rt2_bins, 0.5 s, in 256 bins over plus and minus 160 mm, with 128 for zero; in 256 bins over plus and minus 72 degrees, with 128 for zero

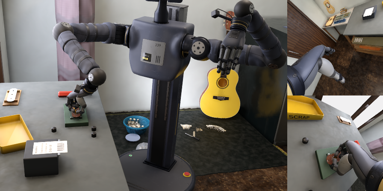R 503 -177 38, 0 0 -100, -6 -100 0, 2, tips 17 33 106, 18 57 108, 7 44 74, -10 40 66, -22 39 59. L 374 410 346, 0 0 -100, -100 0 0, 96, tips 15 12 123, 21 -106 124, 4 -106 125, -13 -107 122, -28 -104 102. Camera 1607 669 740, -83 -39 -40, -45 89 6

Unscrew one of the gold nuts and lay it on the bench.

0 129 127 128 128 128 193 255 128 131 127 129 124 126 128 128 125 128 128 124 128 128 125 128 128 128 128 128 128 0 128 128 128 128 128 128 128 128 128 128 128 128 128 128 128
